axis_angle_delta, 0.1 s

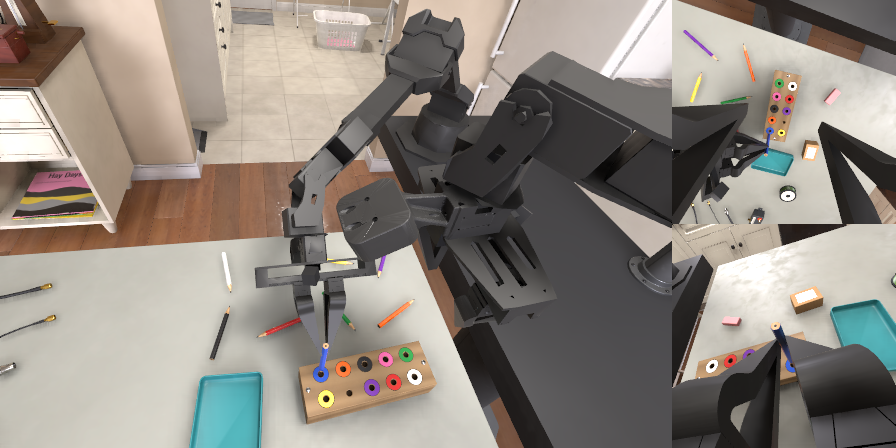R 461 77 911, -1 82 -58, 100 2 0, 6. L 345 89 1032, -7 1 -100, -2 100 1, 66. Camera 516 245 1315, -20 -66 -73, -98 18 10

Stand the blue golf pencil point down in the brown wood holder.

right position: -0.1 0.0 -0.9; rotation: -0.37 0.56 0.74 0.2; gripper: 0.0
left position: 0.0 0.0 0.0; rotation: 0.86 -0.08 -0.51 0.1
